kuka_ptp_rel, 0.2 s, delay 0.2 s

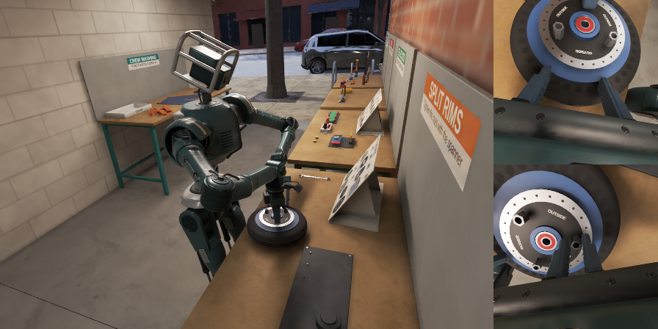R joints 79 45 -99 122 -105 80 -128, 353 -149 94, 0 0 -100, 46 -89 0, 19. L joints 60 42 -99 125 -139 35 -161, 319 -18 72, 16 -71 -69, -98 -22 0, 70. Torso joints 488. Base. Camera 630 -1032 749, -36 83 -41, 93 37 -8

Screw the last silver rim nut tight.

R: PTP_REL {A1 -0.83, A2 0.17, A3 0.91, A4 0.14, A5 -0.43, A6 0.59, A7 8.97}
R: GRIP(8.3)
